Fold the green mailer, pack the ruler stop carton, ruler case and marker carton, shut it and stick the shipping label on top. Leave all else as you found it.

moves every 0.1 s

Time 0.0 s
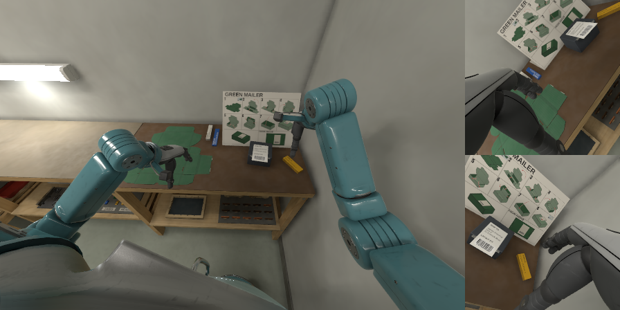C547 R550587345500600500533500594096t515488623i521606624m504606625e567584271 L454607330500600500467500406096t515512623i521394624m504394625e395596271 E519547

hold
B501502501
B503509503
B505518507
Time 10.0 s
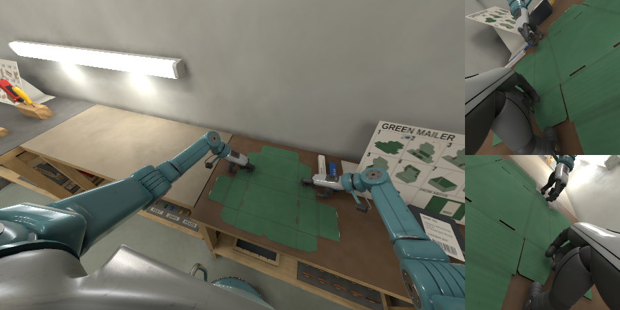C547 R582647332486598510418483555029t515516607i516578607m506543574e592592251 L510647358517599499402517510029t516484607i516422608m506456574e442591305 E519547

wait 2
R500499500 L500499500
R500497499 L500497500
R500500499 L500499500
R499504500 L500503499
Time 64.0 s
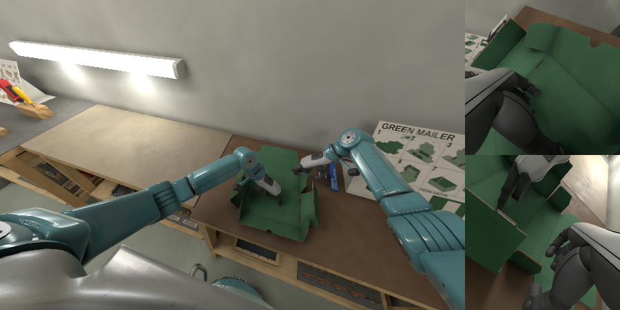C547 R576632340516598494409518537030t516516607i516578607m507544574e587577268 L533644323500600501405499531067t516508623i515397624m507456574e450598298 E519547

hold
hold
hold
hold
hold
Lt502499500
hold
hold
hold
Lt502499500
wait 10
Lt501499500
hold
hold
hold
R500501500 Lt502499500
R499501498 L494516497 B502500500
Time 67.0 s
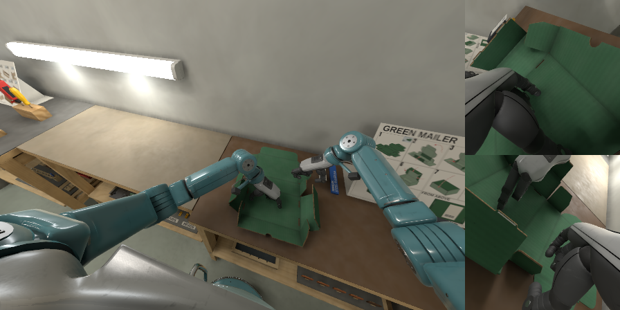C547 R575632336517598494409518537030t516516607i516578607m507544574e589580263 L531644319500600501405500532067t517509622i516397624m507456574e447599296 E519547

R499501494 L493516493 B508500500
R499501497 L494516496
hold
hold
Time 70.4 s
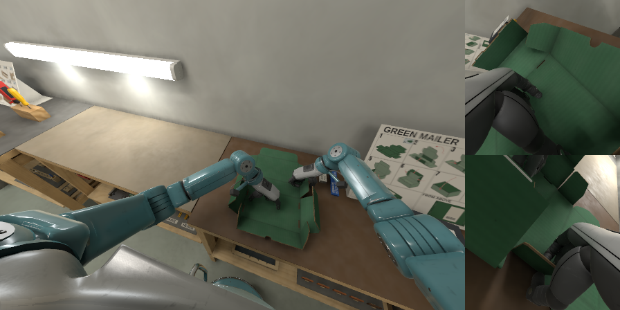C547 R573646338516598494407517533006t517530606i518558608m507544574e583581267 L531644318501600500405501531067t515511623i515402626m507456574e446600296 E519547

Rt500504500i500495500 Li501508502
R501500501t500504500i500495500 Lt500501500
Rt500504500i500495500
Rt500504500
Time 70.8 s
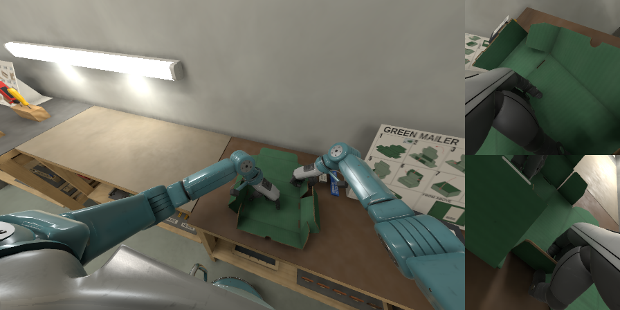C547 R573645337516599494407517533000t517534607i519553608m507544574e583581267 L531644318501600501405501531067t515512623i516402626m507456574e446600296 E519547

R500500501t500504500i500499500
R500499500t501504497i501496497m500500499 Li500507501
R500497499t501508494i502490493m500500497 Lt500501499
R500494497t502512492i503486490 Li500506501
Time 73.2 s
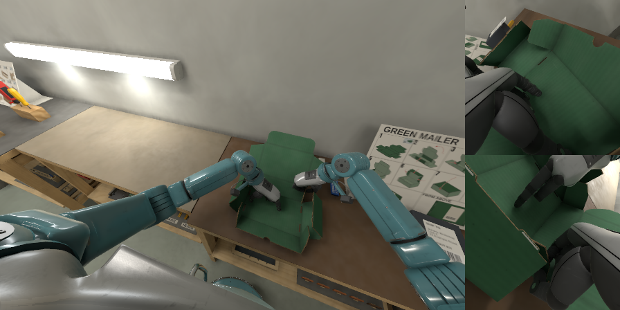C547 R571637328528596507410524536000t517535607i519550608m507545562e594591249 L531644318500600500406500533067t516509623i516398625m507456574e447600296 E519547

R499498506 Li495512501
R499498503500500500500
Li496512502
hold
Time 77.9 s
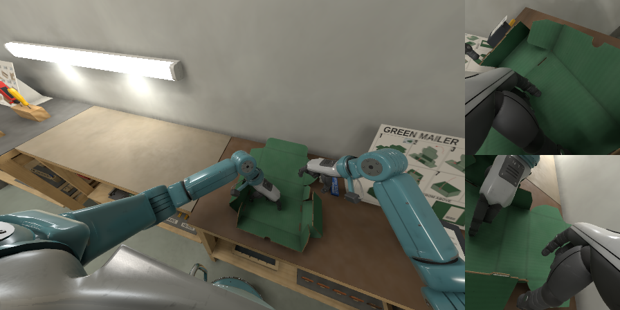C547 R570618326512599506439502579049t516503625i515591626m506543574e597594241 L531644318500600500405500532066t516509622i515398625m507456574e447600296 E519547

R501493497503517506500
R501494497502517506500
R501494497502516506500
R500495496503516505500
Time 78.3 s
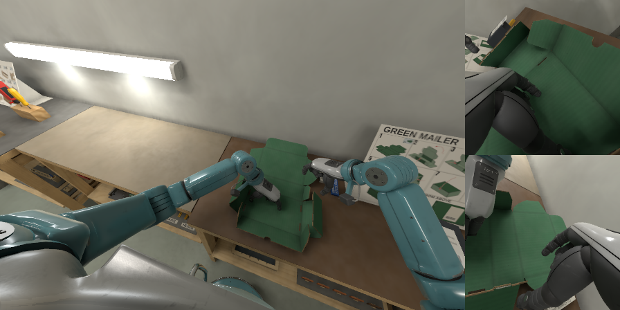C547 R570615324505600508461494592049t516503625i515591626m506543574e596598236 L531644318500600500405500532066t516509623i515398625m507456574e447600296 E519547

R500496494503516505500 Lt500499500
R500497493503516506500
R500497493503516506500
R500498493503516506500
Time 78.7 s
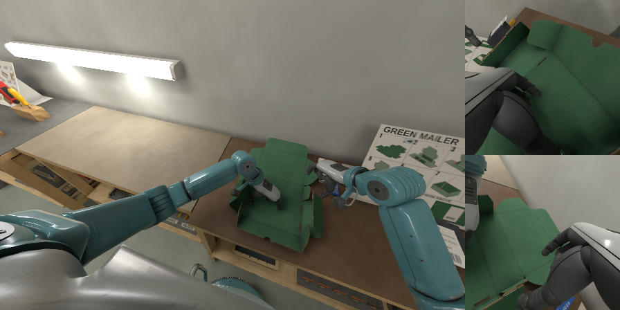C547 R569612321499599513484487598049t516503625i515591626m506543574e593602231 L531644318500600500405500532066t516509622i515398625m507456574e447600296 E519547

R500499493503517506500
R500500493502515505500
R499501495501511503500
R500504498501508502500
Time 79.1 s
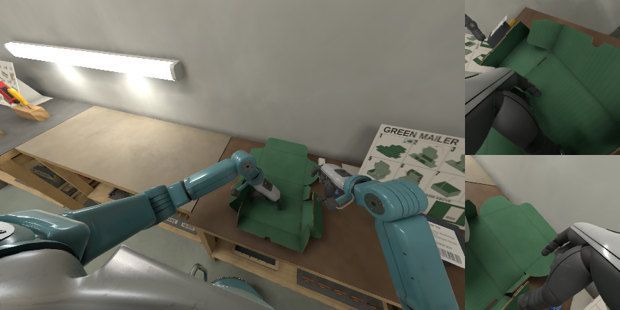C547 R569612317495598518507483598049t516503625i515591626m506543574e588606226 L531644318500600500405500532066t516509622i515398625m507456574e447600296 E519547

R498513502500510501500
R496520505500513500500
R495523506500514500500 Lt501499500
R496523506500514500500
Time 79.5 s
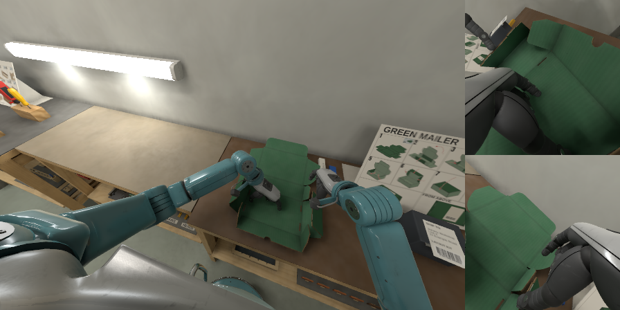C547 R567618318497598519524482595049t516503625i515591626m506543574e581610224 L531644318500600500405500532066t516509622i515398625m507456574e447600296 E519547

R496524506500513500500
R497521506500512500500e485505499
R498515503t499501500e494502499
R501514501499502499500
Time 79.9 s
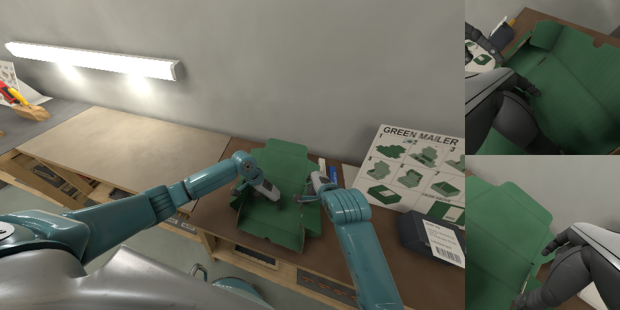C547 R565624320499598519539483590050t520502625i515591626m506543574e574612226 L531644318500600501405500532066t515508622i515398624m507456574e447600296 E519547

Rt494501500
Rt492502500 Lt502499500
Rt491502500
Rt494501500
R505510501t494500500i500501500
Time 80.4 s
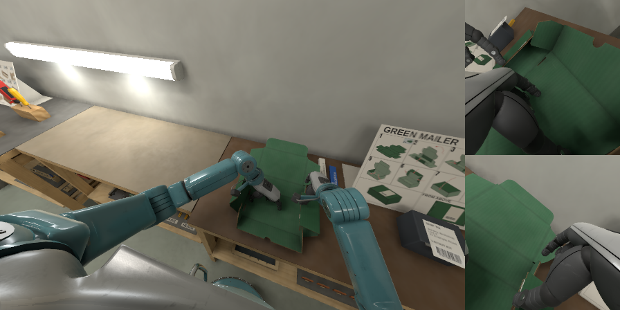C547 R565624320499598518540484590050t522502624i515591626m506543574e574612226 L531644318500600501405500532066t516508622i515398624m507456574e447600296 E519547

Rt494496500i500505500
Rt494491500i500510499 Li500512503
Rt494488499i500513498
Rt494488498i500510498 Lt503500500
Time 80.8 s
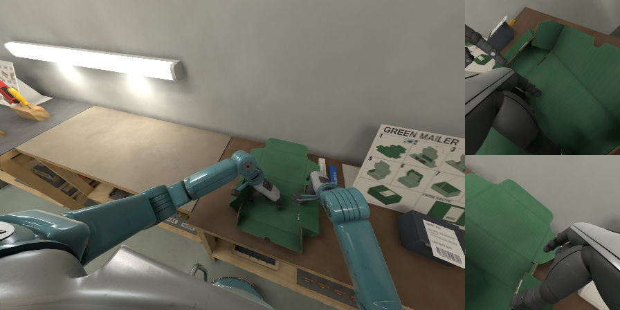C547 R566624321499598518540484590061t522497625i515602624m506543574e574612226 L531644318500600500405500532066t516508622i516398625m507456574e447600296 E519547

Rt493489498
Rt492491498
Rt491491497
Rt491492497 Li499512502
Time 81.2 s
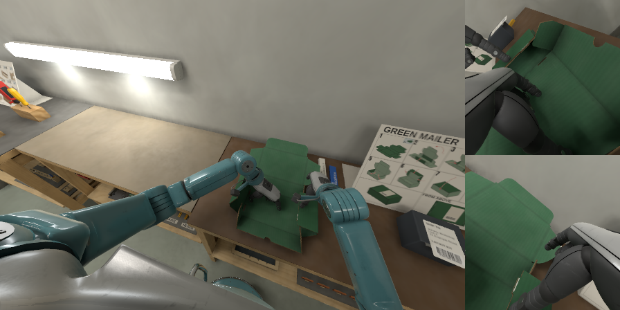C547 R566625321499598518540483590069t519491624i515605624m506543574e574612226 L531644318500600500405500532067t517509622i516398625m507456574e447600296 E519547

Rt491493497
Rt492493497
Rt493494497
hold
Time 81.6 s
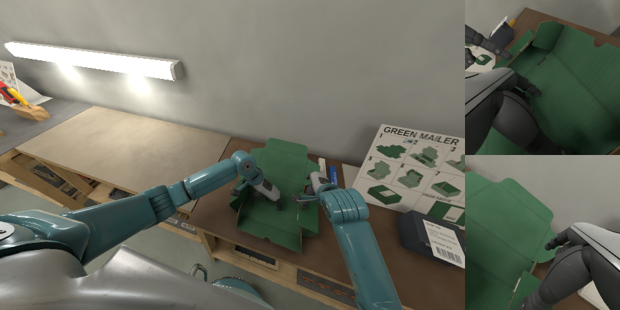C547 R566625321500598518540483590074t514486622i515605624m506543574e574612225 L531644318500600500405500532067t517509622i516398625m507456574e447600296 E519547

Rt493497497
Rt496499498
R501506499t497499499
hold
Rt499499500
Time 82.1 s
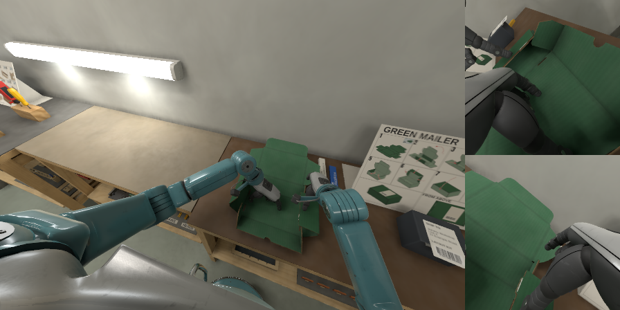C547 R566625320500598518540483590073t511486621i515605624m506543574e574612225 L531644318500600500405500532067t517509622i516398625m507456574e447600296 E519547

Rt499500500
Rt501500500 Lt501499500
hold
Rt502500501
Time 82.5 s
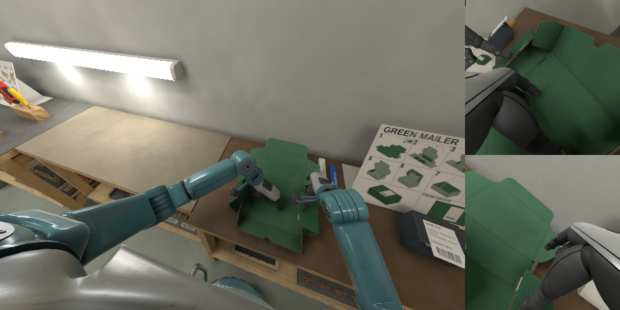C547 R566625320500598518539483590073t512486622i515605624m506543574e574612225 L531644318500600500405500532067t517509622i516398625m507456574e447600296 E519547

Rt502501501 Lt501499501
hold
hold
Rt499502500 Lt501499500i499512502
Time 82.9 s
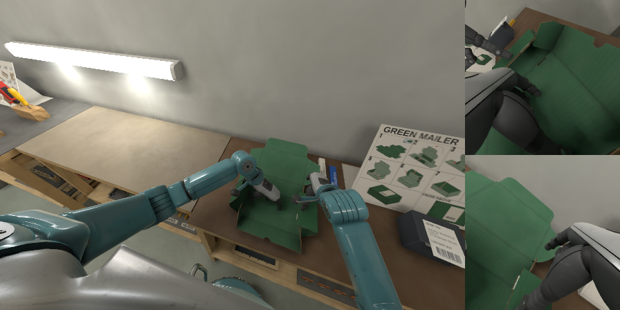C547 R566625320500598518539483590073t516486622i515605624m506543574e574612225 L531644318500600500405500532067t517509622i516398625m507456574e447600296 E519547

hold
hold
Rt498502500
Rt498501500
R501503501501501499500t497499499
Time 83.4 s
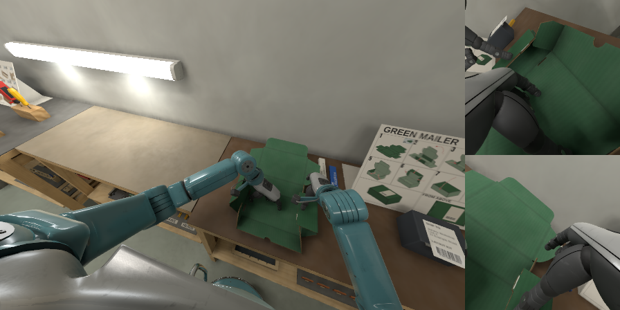C547 R566625320500598518539483590072t516487622i515605624m506543574e574612225 L531644318500600500405500532067t517509622i515398624m507456574e447600296 E519547

R499496502501505499500t497497498e501499503
R497489503502509499500t497496498e503497510
R497483503503508498500t499497499e507495512
R498484503502505499500t501501502e508494512 Lt500499500
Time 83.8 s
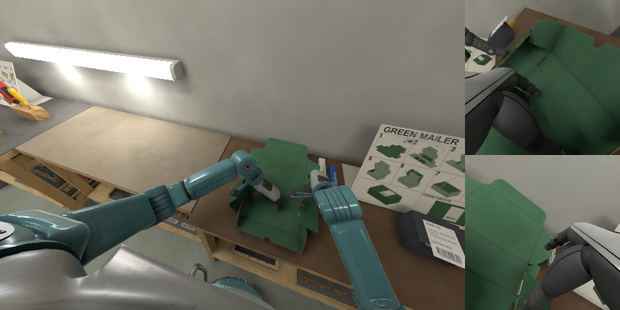C547 R564621321503598521548480585075t513484620i515605624m506543574e575611228 L531644318500600500405500532067t517509622i516398624m507456574e447600296 E519547

R500491502501503499500t502503503e506496507
Rt502503502 Li498512503
hold
R501501502
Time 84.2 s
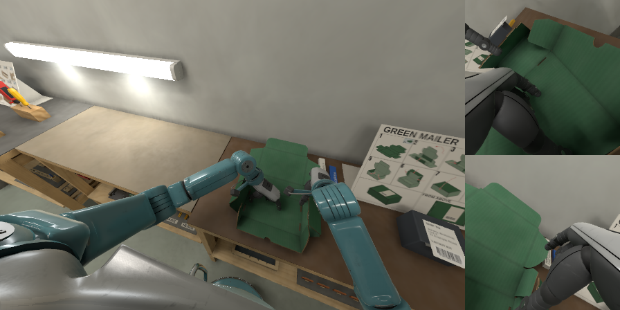C547 R564618321505597522550479584072t515487623i515605624m506543574e576610230 L531644318500600500405500532067t517509622i515398625m507456574e447600296 E519547

Li499512502
hold
R500502502 Li499511502
hold
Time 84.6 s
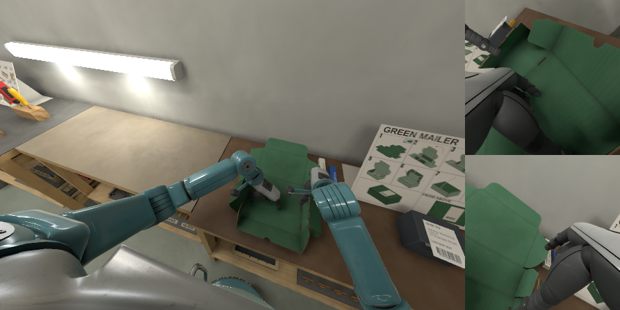C547 R564618321505598522550479584072t515487623i515605624m506543574e576610230 L531644318500600500405500532067t517509622i515398625m507456574e447600296 E519547

Li499512502
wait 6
Li500512503
hold
Lt500499501
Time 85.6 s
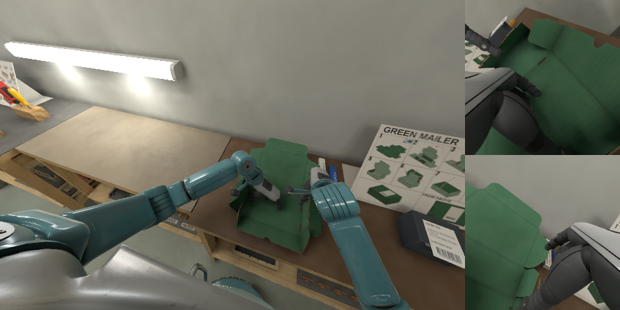C547 R564619321505598522550479584072t515487623i515605624m506543574e576610230 L531644318500600500405500532067t517509622i515398625m507456574e447600296 E519547

hold
Li499512502
hold
hold
hold
Lt499499500
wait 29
Lt499499500
hold
hold
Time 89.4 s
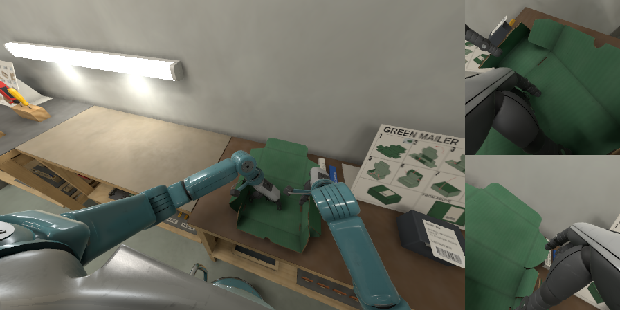C547 R564619321505598522550479584072t515487623i515605624m506543574e576610230 L531644318500600500405500532066t517509622i515398625m507456574e447600296 E519547

hold
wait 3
R505515509498502502500
R509527514497503502500
R510523509498497501500 Lt499499500
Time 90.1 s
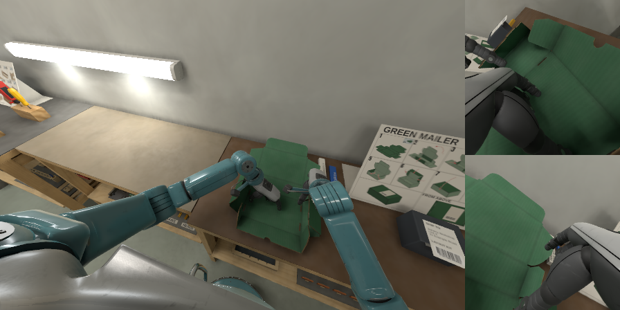C547 R566625324504598519552482584072t515487623i515605624m506543574e576610231 L531644318500600500405500532066t517509622i515398625m507456574e447600296 E519547

R510511502499490501500
R510506498500486501500
R510505498500486500500
R510506498500486500500 Li500512502
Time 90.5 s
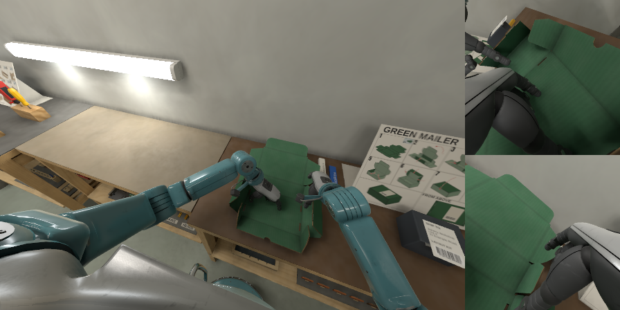C547 R570628323500598519535482592072t515487623i515605624m506543574e583608226 L531644318500600500405500532067t517509622i515398625m507456574e447600296 E519547

R510507498500487500500
R506513497500492500500
R503519495
R500517495500499501500
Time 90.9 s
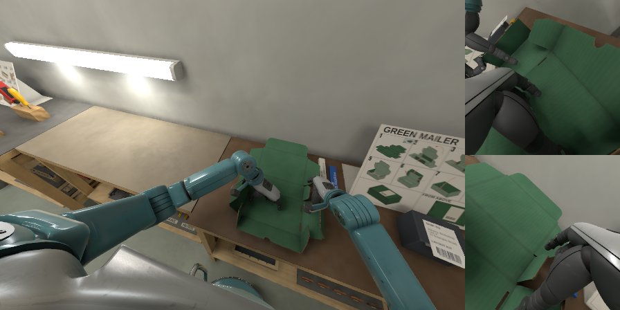C547 R572633321498598519525482595072t515487623i515605624m506543574e588607221 L531644318500600500405500532067t517509622i516398624m507456574e447600296 E519547

R499511495
R498507496
R498504496
R498501495
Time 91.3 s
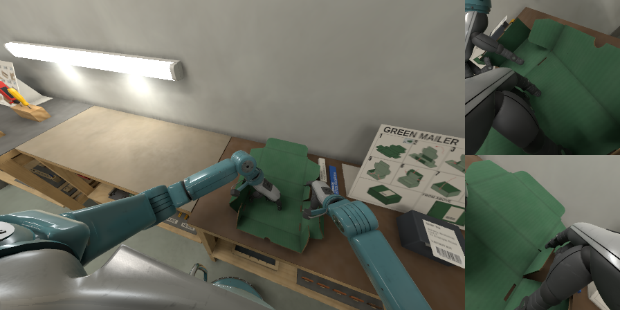C547 R571635319497598519525482595073t515487623i515607623m506543574e588608218 L531644318500600500405500532067t517509622i516398624m507456574e447600296 E519547

R497498493499501500500
R495496492499503500500
R494496493499506500500i500496501
R493497493499508500500i500495502
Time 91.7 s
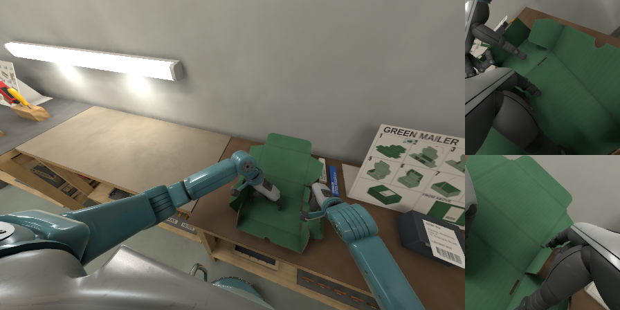C547 R568633315499598519531482593074t515487623i515609622m506543574e586609217 L531644318500600500405500532067t517509622i516398624m507456574e447600296 E519547

R492497493500509500500
R492498493500509500500i501493502e487506499
R492499492499509500500e487505499
R494499492499507500500i501492502
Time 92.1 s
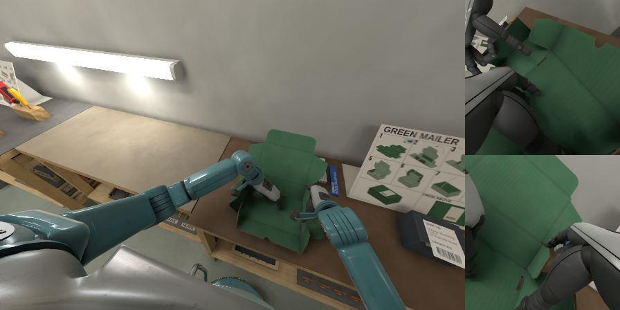C547 R565631312501598519543482589074t515487623i516609622m506543574e580611216 L531644318500600500405500532067t517509622i516398624m507456574e447600296 E519547

R495500491i500492503
R496501490i500492503
R496502490i499490503
R496504490i499488503 Li499512502
